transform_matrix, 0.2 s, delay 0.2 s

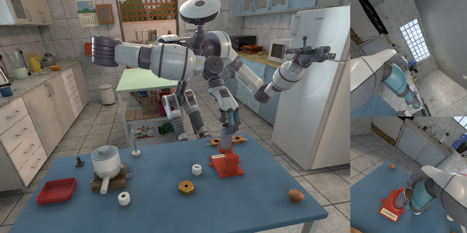R 683 -247 994, 1 2 -100, 96 -28 0, 39, tips 22 28 153, 35 87 154, 10 89 154. L 737 103 1262, 1 -99 17, -100 -2 -8, 119, tips 21 14 152, 30 -130 154, 6 -130 154. Camera 1193 -757 1388, -80 42 -44, 49 87 -5
right matrix: 0.276 0.961 0.006 0.683 0.961 -0.276 0.023 -0.247 0.024 0.000 -1.000 0.994; gripper: 0.039; thumb: 0.022 0.028 0.153; index: 0.035 0.087 0.154; middle: 0.010 0.089 0.154
left matrix: -0.081 -0.997 0.007 0.737 0.164 -0.020 -0.986 0.103 0.983 -0.079 0.165 1.262; gripper: 0.119; thumb: 0.021 0.014 0.152; index: 0.030 -0.130 0.154; middle: 0.006 -0.130 0.154

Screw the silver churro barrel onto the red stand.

right matrix: 0.911 0.413 0.011 0.684 0.413 -0.911 -0.003 -0.247 0.009 0.007 -1.000 0.994; gripper: 0.024; thumb: 0.028 0.068 0.140; index: 0.032 0.067 0.149; middle: 0.009 0.069 0.147
left matrix: -0.081 -0.997 0.007 0.738 0.165 -0.020 -0.986 0.104 0.983 -0.079 0.166 1.262; thumb: 0.021 0.013 0.152
